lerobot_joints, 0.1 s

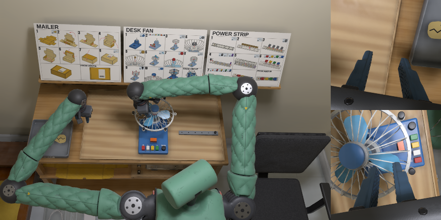R joints 126 5 -98 102 -56 98 1, 545 185 279, 1 -31 -95, -100 -1 -1, 21. L joints 108 87 -87 122 102 -107 -149, 542 531 199, 0 0 -100, 10 99 0, 40. Torso joints 507. Camera -361 220 1762, 53 -7 -85, -2 -100 7
{"right_j1.pos": 125.6, "right_j2.pos": 4.9, "right_j3.pos": -97.6, "right_j4.pos": 101.6, "right_j5.pos": -56.1, "right_j6.pos": 97.9, "right_j7.pos": 0.9, "right_grip.pos": 19, "left_j1.pos": 107.5, "left_j2.pos": 86.9, "left_j3.pos": -86.5, "left_j4.pos": 122.1, "left_j5.pos": 101.6, "left_j6.pos": -107.0, "left_j7.pos": -148.9, "left_grip.pos": 36, "t1.pos": 507.1}

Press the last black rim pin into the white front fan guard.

{"right_j1.pos": 126.0, "right_j2.pos": 10.2, "right_j3.pos": -97.7, "right_j4.pos": 107.6, "right_j5.pos": -55.9, "right_j6.pos": 97.8, "right_j7.pos": 1.6, "right_grip.pos": 19, "left_j1.pos": 107.5, "left_j2.pos": 86.9, "left_j3.pos": -86.5, "left_j4.pos": 122.0, "left_j5.pos": 101.6, "left_j6.pos": -107.0, "left_j7.pos": -149.0, "left_grip.pos": 36, "t1.pos": 507.2}
